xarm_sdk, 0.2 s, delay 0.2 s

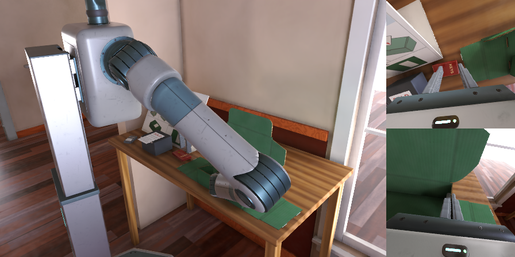R 510 -279 48, 89 17 -43, 19 -98 0, 2. L 407 151 55, 5 3 -100, 2 -100 -3, 50. Base. Camera -185 -1005 729, 44 80 -41, 87 -50 -4
right.set_servo_cartesian([510.3, -279.4, 48.0, -179.7, -64.4, 10.7])
right.set_gripper_position(14)
left.set_servo_cartesian([406.9, 151.1, 54.5, -178.3, -2.9, 0.8])
left.set_gripper_position(331)
base.move(0.0, 0.0, 0.0)

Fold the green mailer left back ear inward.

right.set_servo_cartesian([510.5, -279.3, 47.8, -179.4, -65.0, 10.4])
right.set_gripper_position(0)
left.set_servo_cartesian([383.7, 145.1, 53.9, -178.9, -3.0, 9.8])
base.move(-0.1, 0.1, 0.0)
